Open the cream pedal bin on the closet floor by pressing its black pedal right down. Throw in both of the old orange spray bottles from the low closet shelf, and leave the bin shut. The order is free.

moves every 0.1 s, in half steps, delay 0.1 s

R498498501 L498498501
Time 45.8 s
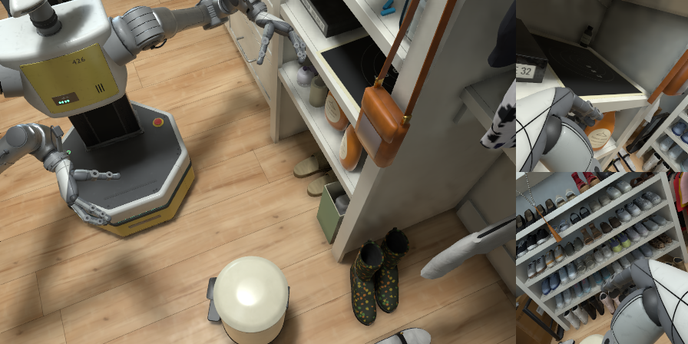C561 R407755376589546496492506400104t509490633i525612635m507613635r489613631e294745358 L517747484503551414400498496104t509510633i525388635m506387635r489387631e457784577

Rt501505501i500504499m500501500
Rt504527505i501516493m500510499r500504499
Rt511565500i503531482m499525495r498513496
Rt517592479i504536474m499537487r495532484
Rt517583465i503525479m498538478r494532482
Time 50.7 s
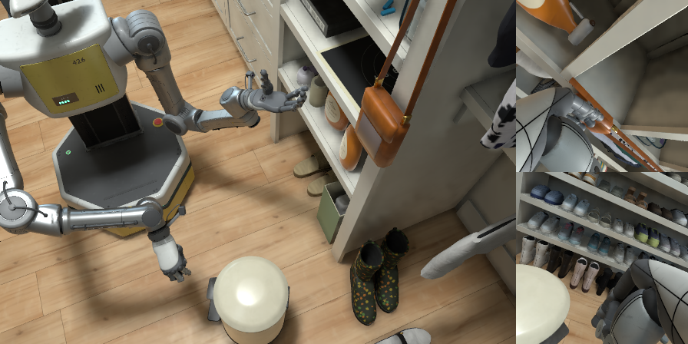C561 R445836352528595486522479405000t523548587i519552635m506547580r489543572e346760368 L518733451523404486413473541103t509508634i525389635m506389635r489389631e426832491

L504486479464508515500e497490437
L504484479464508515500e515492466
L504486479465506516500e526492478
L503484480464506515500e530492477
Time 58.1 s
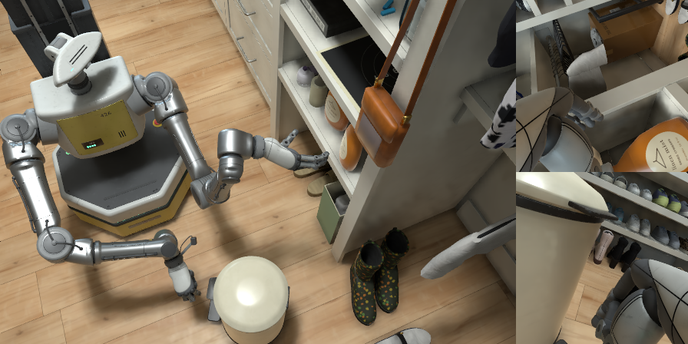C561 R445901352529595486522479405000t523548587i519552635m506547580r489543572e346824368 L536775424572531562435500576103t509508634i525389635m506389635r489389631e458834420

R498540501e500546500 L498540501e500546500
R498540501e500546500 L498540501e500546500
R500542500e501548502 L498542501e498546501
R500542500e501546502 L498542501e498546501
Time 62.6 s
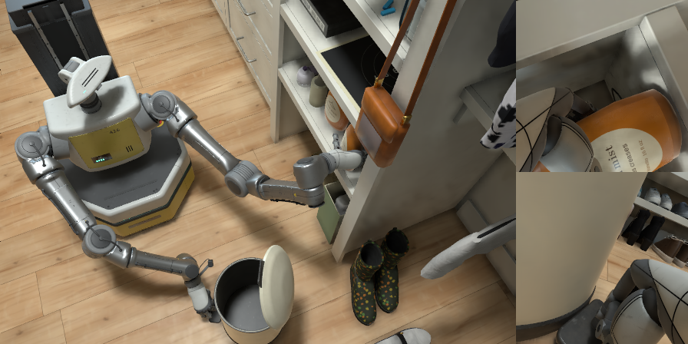C561 R455950348529595485522478405000t522548587i519550634m506547580r489543572e364856384 L576800446527531591404500529103t509508634i525389635m506389635r489389631e486841436

hold
Lt501497500i500502500m500503500r500504500
Lt501495500i500503500m500505500r500505500
Ri499504501 Li500504500m500505500r500505500
Lt501496500i500504500m500505500r500505500
Lt501495500i500504500m500505500r500505500
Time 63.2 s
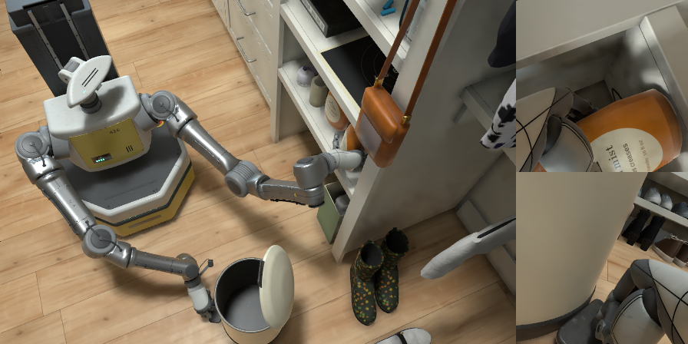C561 R455950348529595485522478405000t522548587i519550634m506547580r489543572e364856384 L576800446527531591404500529093t510503634i525394636m506394635r489394631e486841436

Lt501495500i500504500m500505500r500505500
Lt501495500i500504500m500505500r500505500
Lt501495500i500504500m500505500r500505500
Ri499505501 Lt501495500i500504500m500505500r500505500
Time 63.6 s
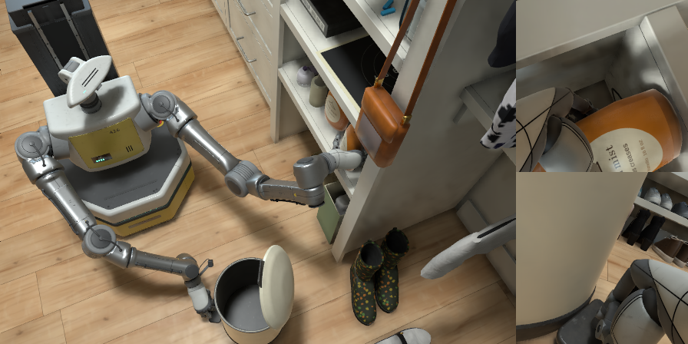C561 R455950348529595485522478405000t522548587i519550634m506547580r489543572e364856384 L576800446527531591404500529081t511497634i525399636m506401635r489401631e486841436

Lt501495500i500504500m500505500r500505500
Lt501495500i500504500m500505500r500505500
Lt501495500i500504500m500505500r500505500
Lt501495500i500504500m500505500r500505500
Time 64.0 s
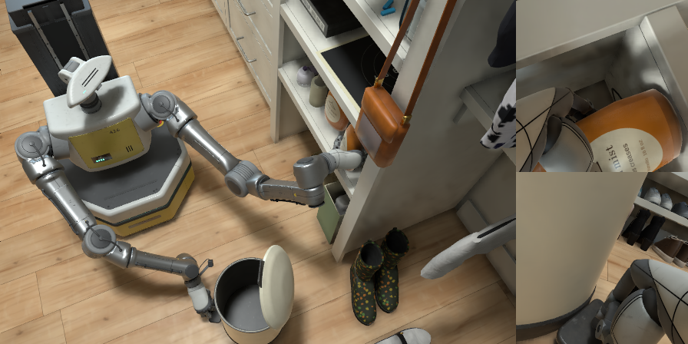C561 R455950348529595485522478405000t522548587i519550634m506547580r489543572e364856384 L576800446527531591404500529069t512491634i525404636m506407635r489407631e486841436

Ri499505502 Lt500500501i500504500m500505500r500505500
Lt500501500i500504500m500505500r500505500
R497512502 Li500504500m500505500r500505500
Lt500501500i500504500m500505500r500505500
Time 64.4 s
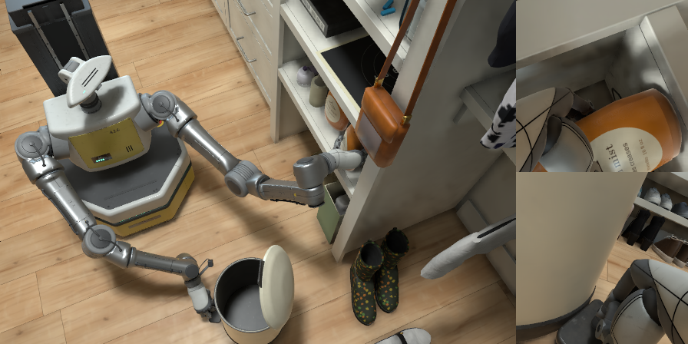C561 R455950348529595485522478405000t523548587i519551634m506547580r489543572e364856384 L576800446527531591404500529062t512490634i525410636m506414635r489414631e486841436

Ri499503501 Lt500501500i500505500m500505500r500505500
Li500505500m500505500r500505500
Li500505500m501500500r500505500
Ri499504501 Lt500499500i500501500m500501500r500503500
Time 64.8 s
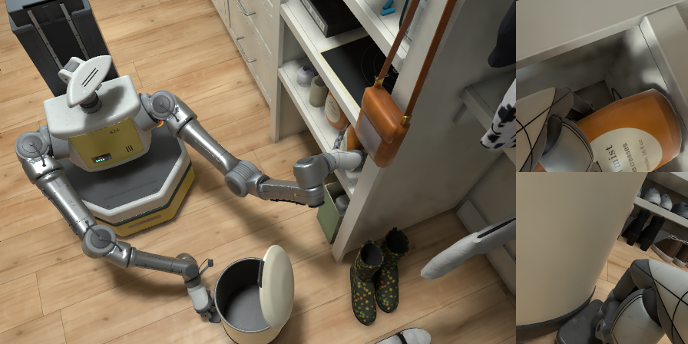C561 R455950348529595485522478405000t523548587i519551634m506547580r489543572e364856384 L576800446527531591404500529058t512491634i525415636m506418636r489420631e486841436

Lt500492500i500503499m500502499
Lt501484499i500507499m500504499
Ri499506502 Lt501478497i499511498m500506498
L498494497t501480498
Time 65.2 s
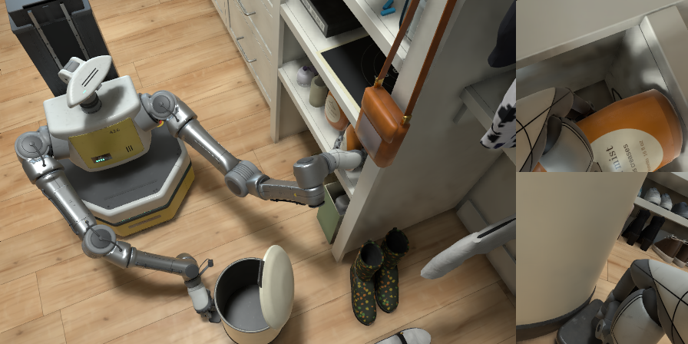C561 R455950348529595485522478405000t523548587i519551634m506547580r489543572e364856384 L576800446527531591404500529055t512489634i525416635m507419635r489422631e486841436

L498486494t501478497i499513498m500509498r500502500
L495480494t501479497r500503500
Lt501479497
Lt501479497i499513498r500503499
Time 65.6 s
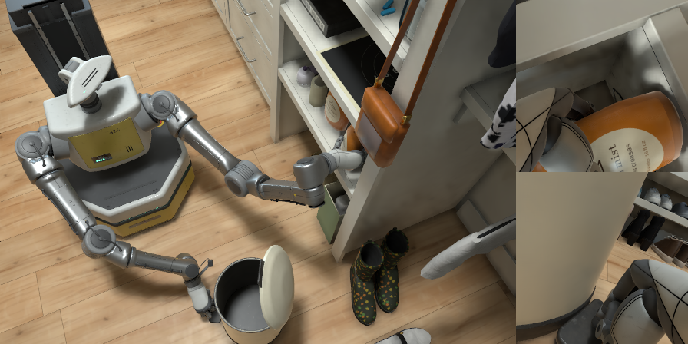C561 R455950348529595485522478405000t523548587i519551634m506547580r489543572e364856384 L575798445527531591404500529053t512487634i525417635m507420635r489423631e486839435

L499494498t501479498r500503499
Lt501479497
Lt501479497
L491494492t501478497r500502500
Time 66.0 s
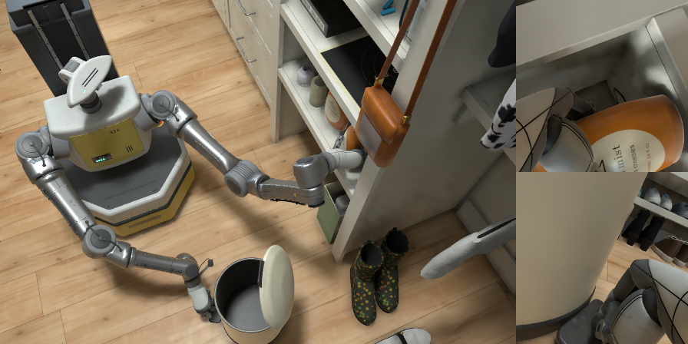C561 R455950348529595485522478405000t523548587i519551634m506547580r489543572e364856384 L575798445527531591404500529053t512488634i526417635m507420635r489424631e486838435

L478492474t501479497
L453492461t501479497i498513498
L425494454t501479497
L404496452500502500500t501479497r500503499
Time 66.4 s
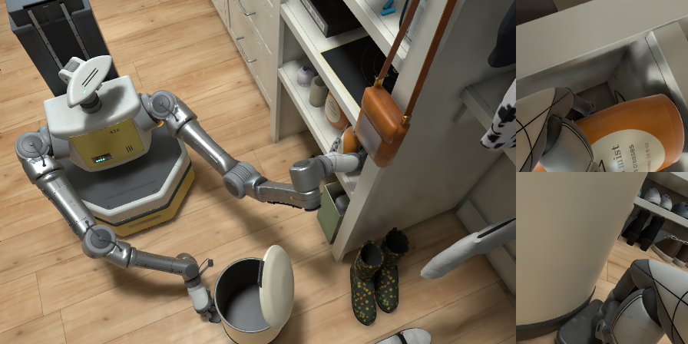C561 R455950348529595485522478405000t523548587i519551634m506547580r489543572e364856384 L569797439528531591404500529053t512488634i526417635m507420635r489424631e482840431

R496514501 L394496452t501478497
L389498453500506500500t501478497m499507499
L389504453500514500500t501478497
Ri498506502 L390510450500524500500t501478497r500502500
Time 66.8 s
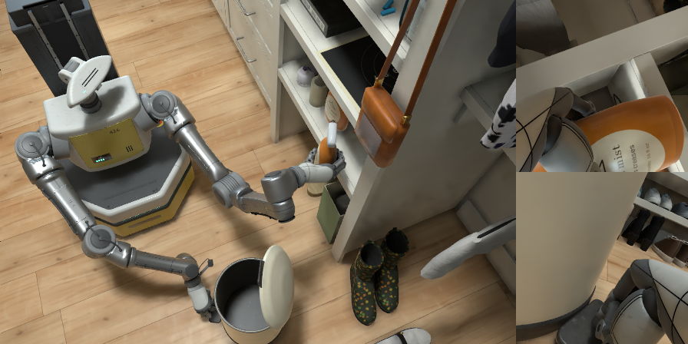C561 R454950348529595485522478405000t523548587i519551634m506547580r489543572e364856384 L548797430532531590406500533053t512488634i525417635m506420635r489424631e470848424

L390518447498528501500t501478497
L392522446498530501500t501478497e413548471
L395526444498530501500t500478497r500503499
L400530440498532501500t500478497
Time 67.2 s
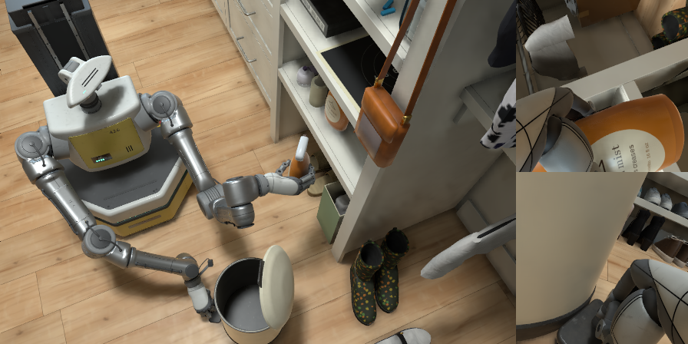C561 R455950349529595485522478405000t523548587i519551634m506547580r489543572e364856384 L527802419550532581415501552053t512488634i525417635m506420636r489424631e453858419

L405532437498532501500t500478497
L409534433498534501500t500478497
L414536429498536501500t500478497
L419538426497536500500t500478497e454542512
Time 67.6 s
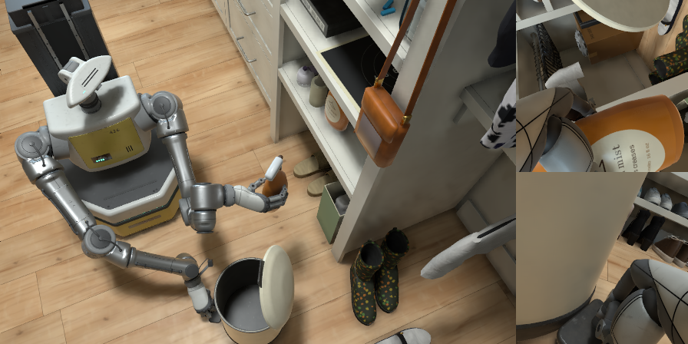C561 R455950349529595485522478405000t523548587i519552634m506547580r489543572e364856384 L508809405567533566430501571053t512488634i525417635m506421636r489424631e436867417

L424540422497536500500t500478497e487542522
L431542419498536501500t500478497e502540526
L437542417498536501500t500478497e500534523
L445546414498536501500t500478497r500502500e505532524
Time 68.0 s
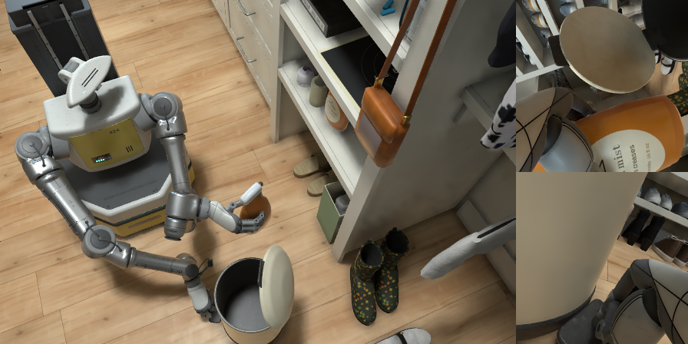C561 R455950349529595485522478405000t523548587i519552634m506547580r489543572e364856384 L494818388582533546450503587053t512488634i525417635m506421636r489424631e434875422

L451548412498538501500t500478497e497530522
L460550410498538501500t500478497e502528523
L467552407497536502500t500478497r500503499e529524526
L479556408498534501500t500478497e558518531
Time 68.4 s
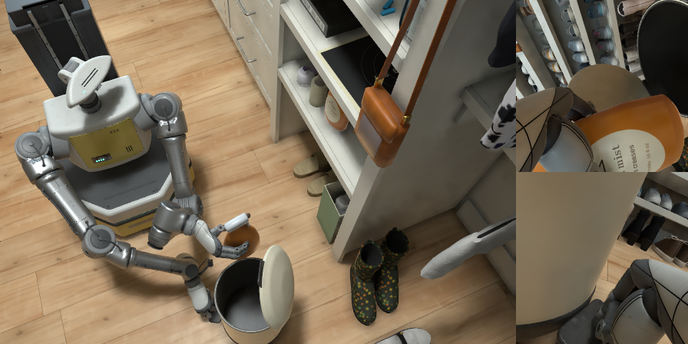C561 R455950349529595485522478405000t523548587i519552634m506547580r489543572e364856384 L484828369591533523474503597053t512488634i525417635m506421636r489424631e435880426

L487558410498534501500t500478497m501507498e575510533
L495560416498532501500t500478497e582504536
L502562426498528501500t499478497e571504534
L509560436498526501500t499478497e543510530
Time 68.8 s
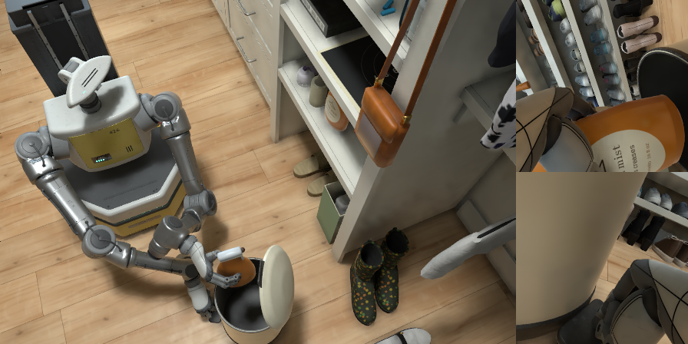C561 R455950349529595485522478405000t523548587i519552634m506547580r489543572e364856383 L481840350594533502496504600053t512488634i525417635m507421636r489424631e450881432

L513560445498524501500t499478497e523516528
L515556454498518501500t499478497
L517552462498514501500t499478497
L517546472t499478497
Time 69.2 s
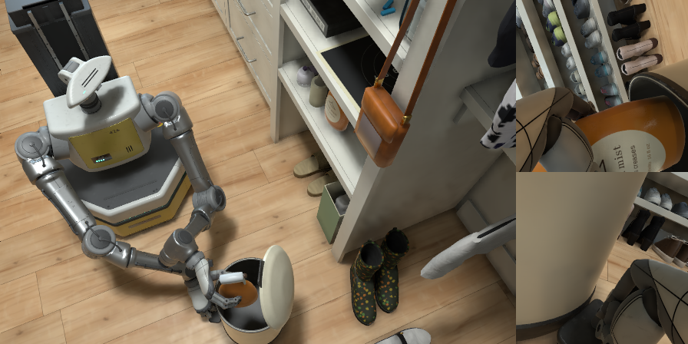C561 R455950349529595485522478405000t523548587i519552634m506547580r489543572e364856383 L483853338593534489510504599053t512488634i525418635m507421636r489424631e452884437

L516534481t499478497
L510520490t499478497
L505506496t499478497
Lt499478497m499507498
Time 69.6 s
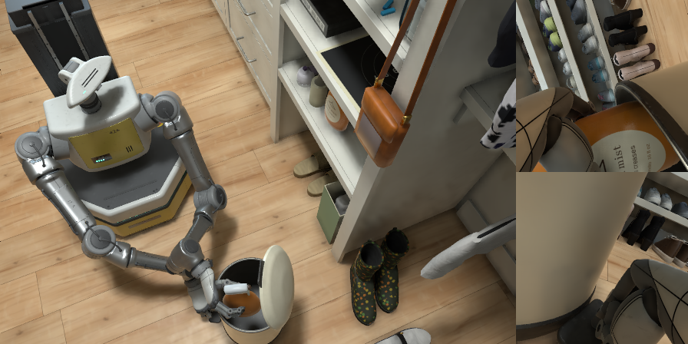C561 R455950348529595485522478405000t523548587i519551634m506547580r489543572e364856383 L486860335593534487512505599053t512488634i525418635m507421636r489424631e453885438

Lt499478497
Ri498507502 Lt499478497
L500498500t499489499i499506499m500503499r500501500
Lt500499500i500501500m501500500r500500501
Lt500501500i500499500m500499500r500499500
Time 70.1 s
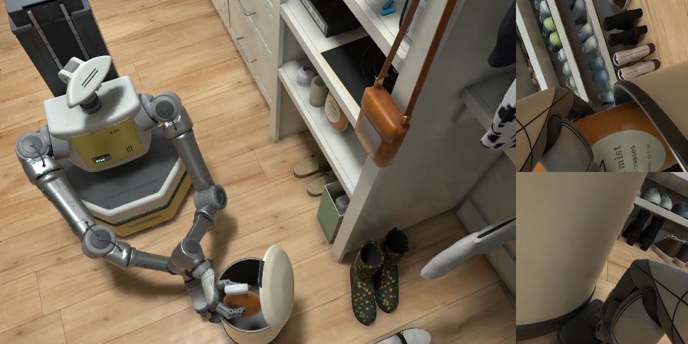C561 R455950349529595485522478405000t523548587i519552635m506547580r489543572e364856383 L486860335593534487512505599053t512488634i525417635m507420636r489424632e453885438

Lm500499500
Lt500503500i500495500m500495500r500495499
Lt499504500i500493500m500490500r500489500
Lt499506500i500491500m500488500r500485500
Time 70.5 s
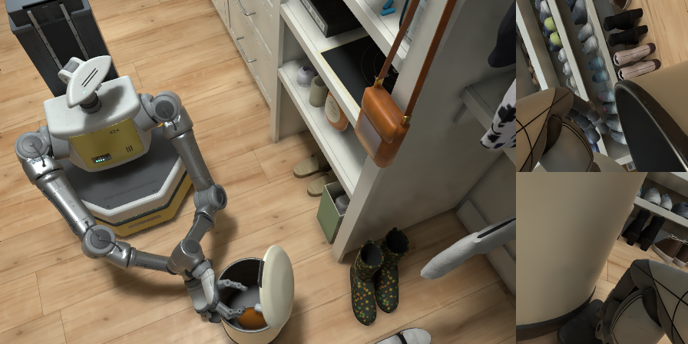C561 R455950348529595485522478405000t523548587i519552635m506547580r489543572e364856383 L486859335593534487512505599060t512490634i525413635m507415636r489419631e453885438

Lt499508500i500490500m499488500r500484500
Lt498509500i500489500m499489500r500486500
Lt498510500i500489500m500489500r500487500
Lt498510500i500489500m500489500r500489500
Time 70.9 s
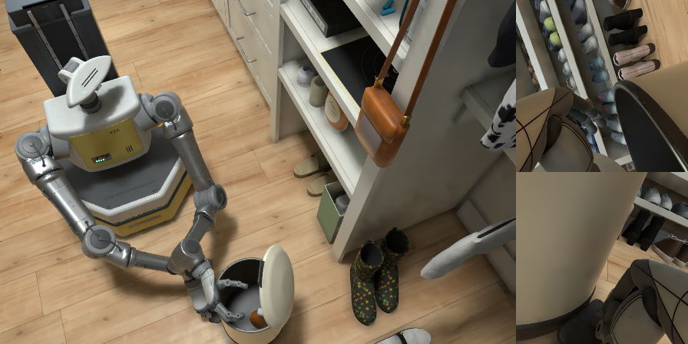C561 R455950348529594485522478405000t523548587i518552635m506547580r489543572e364856383 L486859335593534487512505599086t510501634i525399635m506400636r489399631e453885438

Lm500492500r500492500
Ri499506502
Lt500499500
L500498500
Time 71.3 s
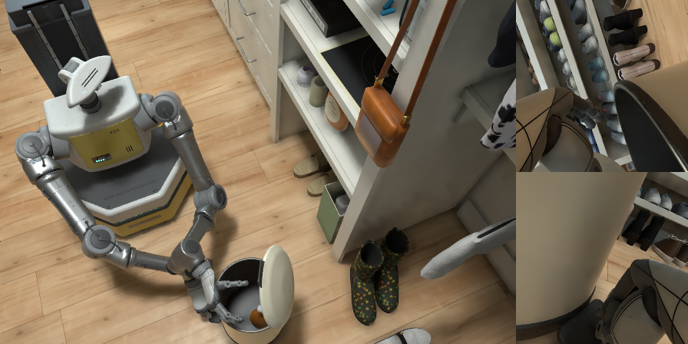C561 R454950348529594485522478405000t523548587i519552635m506547580r489543572e364856383 L486859335593534487512505599099t509507634i525392635m506392636r489391631e453885438

Ri499505501
Ri499504501
Ri498507502 L500498500
R497514502i498509503
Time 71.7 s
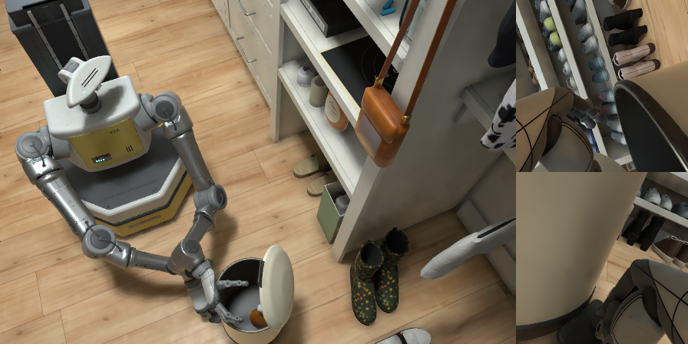C561 R455950348529594485522478405000t523548587i519552634m506547580r489543572e364856383 L486859335593534487512505599098t509506634i525392635m506392636r489391631e453885438

Ri498508502
Ri499505501 L496490508
Ri499504501 L490474520503496498500
Ri498506502 L485452539505490494500
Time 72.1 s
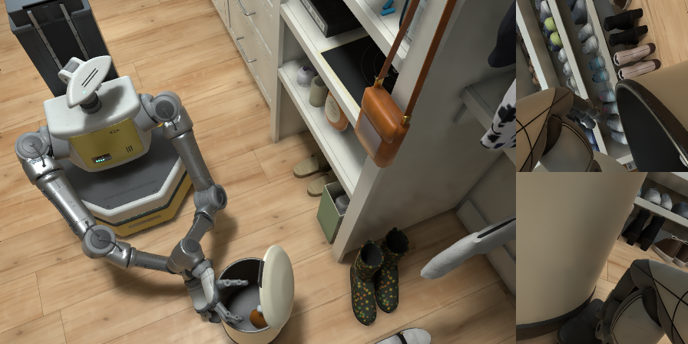C561 R455950348529595485522478405000t523548587i519551634m506547580r489543572e364856384 L485857337593534488512504599098t509506634i525392635m506392636r489391631e453885438

L478432557507486490500
L477420570506480488500
Ri499505501 L481416574505476486500
Ri499504501 L489418578504474485500
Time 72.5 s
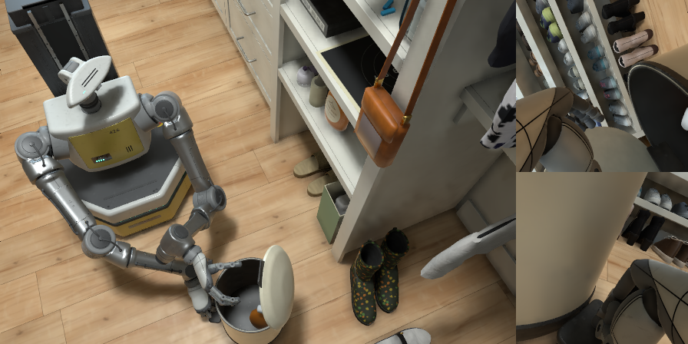C561 R455950348529595485522478405000t523548587i519552634m506547580r489543572e364856384 L482842350596527500500500600098t509507634i525392635m506392636r489391631e452882435

L499420581500472483500
L509424586497468482500
L519428586494466482500e514482492
Ri499503501 L531430587491464484500e493494490
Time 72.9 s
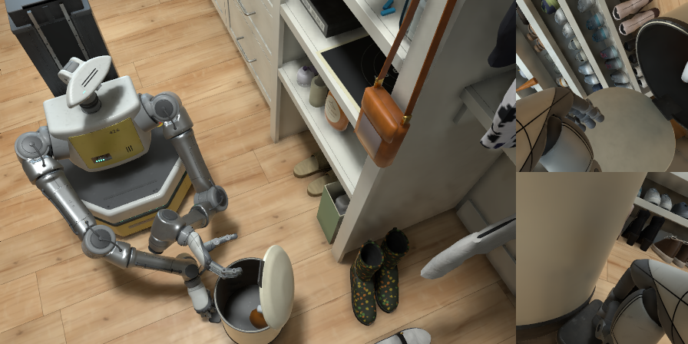C561 R455950348529595485522478405000t523548587i519552634m506547580r489543572e364856383 L483826368597516519480503598098t509507634i525392635m506392636r489391631e455878433

L539436588489462486500e488498491
L548442587489462488500e494496495
Ri499502501 L557446585487462490500e502494496
L564450585485462494500e498492494
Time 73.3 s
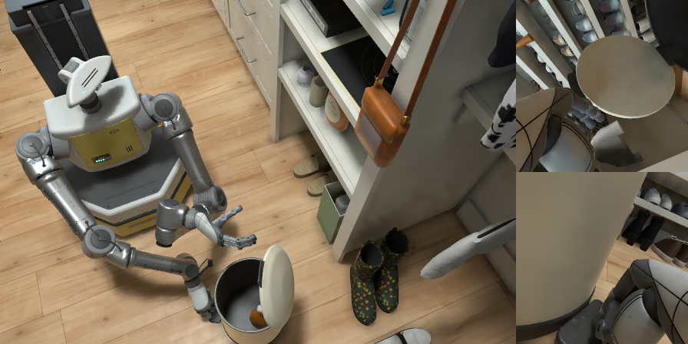C561 R455950348529595485522478405000t523548587i519552634m506547580r489543572e364856384 L493814387590511542457514589098t509507634i525392635m506392636r489391631e454878432

L571456584486460495500e515486496
Ri499504501 L575458583487462500500e530476500
L580462580488462501500e526474495
L583464580491464504500e528470494
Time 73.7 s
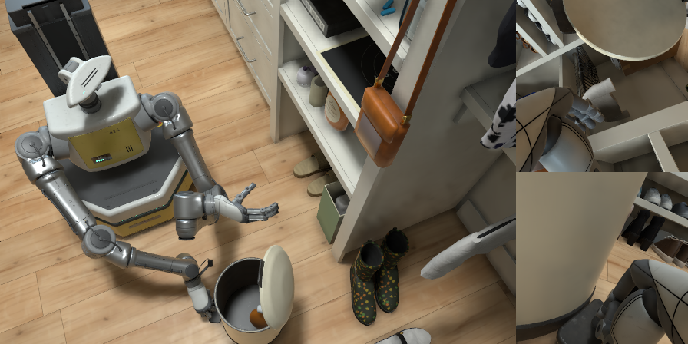C561 R455950348529595485522478405000t523548587i519551634m506547580r489543572e364856384 L507806404576516562435521573098t509507634i525392635m506392636r489391631e458873431

Ri499505501 L586470578493464508500e543464500
Ri499506501 L589470578493464510500
L591472577495466514500e544454499
L591476577498468517500e535452494
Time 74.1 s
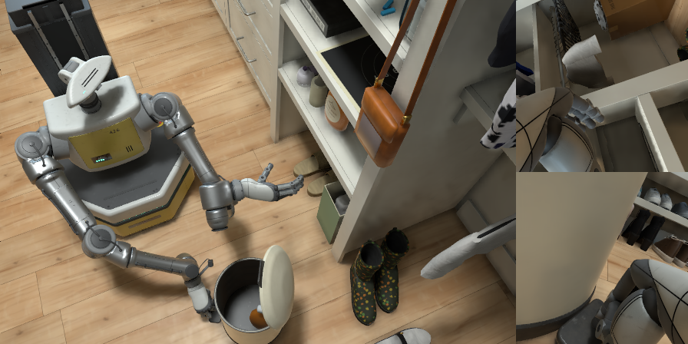C561 R455950348529595485522478405000t523548587i519551634m506547580r489543572e364856384 L525801421557525578418519554098t509507634i525392635m506392636r489391631e467865430

Ri498507502 L592478576500468517500e543446500
L591480571502470519500
L584482565504472519500
Ri499506502 L567486552505478516500
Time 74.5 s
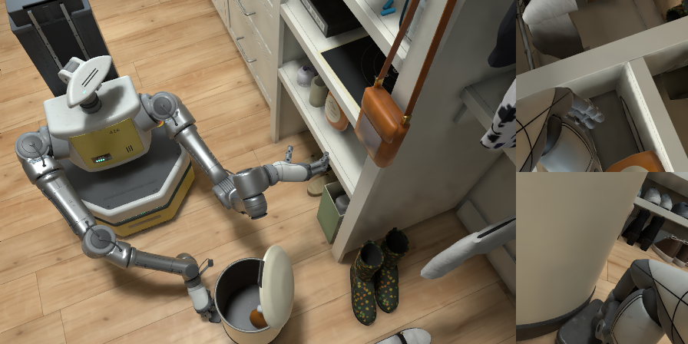C561 R455950349529595485522478405000t523548587i519552634m506547580r489543572e364856384 L542797436534531589406506534098t509507634i525392635m506392636r489391631e476853432

L545490536503486510500
L524494519501494504500
hold
hold
